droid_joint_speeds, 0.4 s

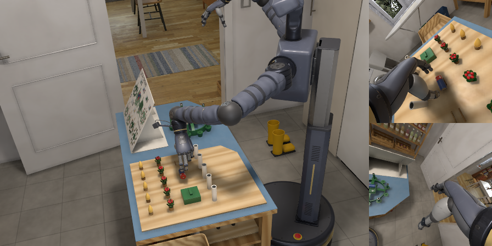R joints 124 45 -81 107 -90 97 -118, 481 -167 481, 0 0 -100, 100 0 0, 96, tips 15 -12 123, 21 106 124, 4 106 125, -13 107 122, -28 104 102. L joints 82 70 -103 94 67 -102 150, 429 516 79, 0 0 -100, 54 -84 0, 60, tips 15 -9 125, 24 -84 125, 6 -84 125, -10 -40 66, -22 -39 59. Torso joints 744. Base. Camera -154 1746 1161, 35 -77 -54, -93 -36 -8

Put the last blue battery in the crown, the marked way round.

[0.00, 0.00, 0.00, 0.00, 0.00, 0.00, 0.00, 0.00, 0.000, 0.000, 0.000, 0.000, 0.000, 0.000, 0.000, 0.000, 0.000, 0.000, 0.000, 0.000, 0.000, 0.000, 0.000, -0.20, -0.12, -0.03, -0.18, -0.05, 0.19, 0.07, 0.37, 0.000, -0.004, 0.000, 0.000, 0.005, 0.000, 0.000, 0.004, 0.000, 0.000, 0.000, 0.000, 0.000, 0.000, 0.000, 0.000, 0.000, 0.000, 0.000]
